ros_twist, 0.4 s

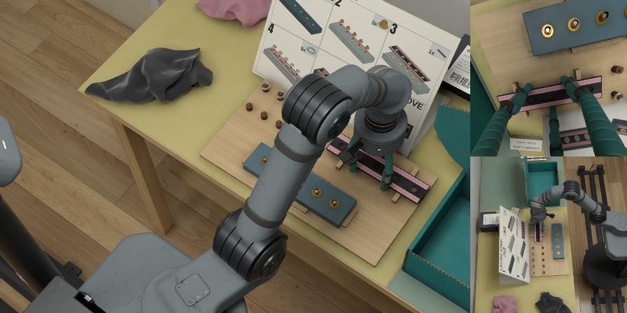R 564 -92 889, 0 0 -100, -50 87 0, 73. Camera -179 -441 2362, 35 36 -86, 60 -79 -8

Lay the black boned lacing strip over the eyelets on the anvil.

twist: {linear: {x: -0.060, y: 0.053, z: 0.062}, angular: {x: 0.00, y: 0.00, z: 0.00}}
gripper: {position: 0.062}
